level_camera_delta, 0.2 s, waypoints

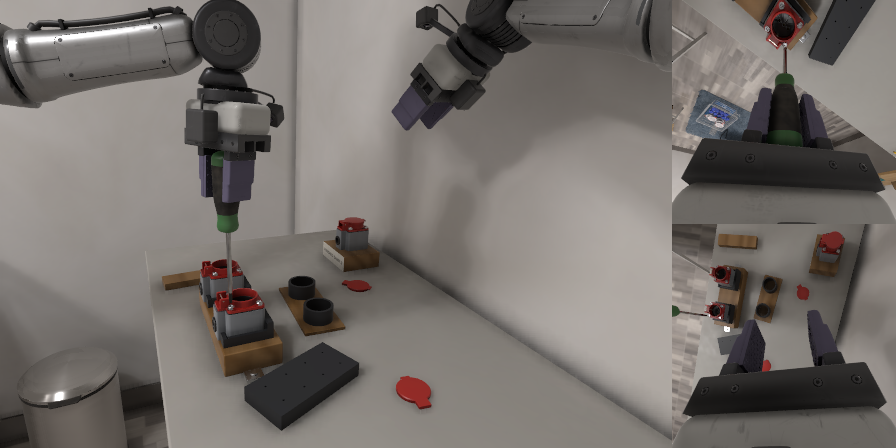R 121 26 643, -48 74 47, 70 -1 72, 50. L -131 119 507, -4 100 -6, 82 0 -58, 29. Base. Camera 372, 1 30 95, 100 -4 0

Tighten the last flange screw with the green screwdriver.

L502499500501438500471 B500500500
